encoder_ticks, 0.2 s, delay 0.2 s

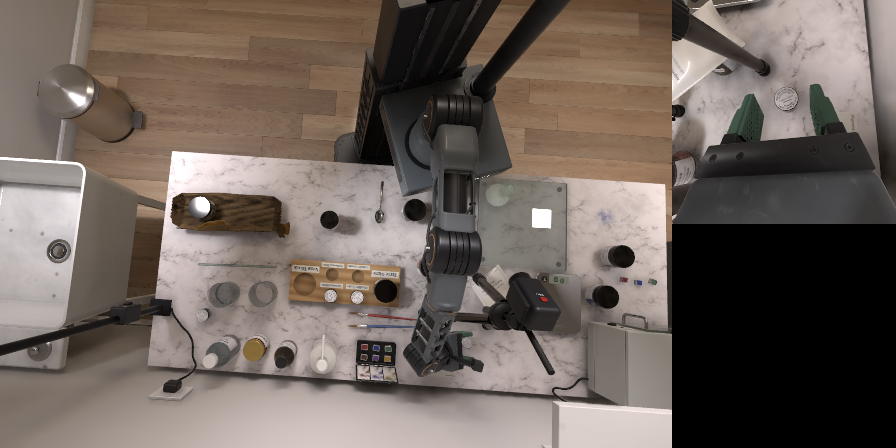R joints 19 72 62 -121 -70 -132, 637 -36 87, 17 79 -59, 98 -20 2, 58. Torso joints 537. Base. Camera 312 -336 1175, -10 2 -100, 23 97 0
2261,2864,2756,669,1253,550,58,537,0,0,2048

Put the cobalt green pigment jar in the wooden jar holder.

2235,2927,2723,695,1284,532,58,537,0,0,2048
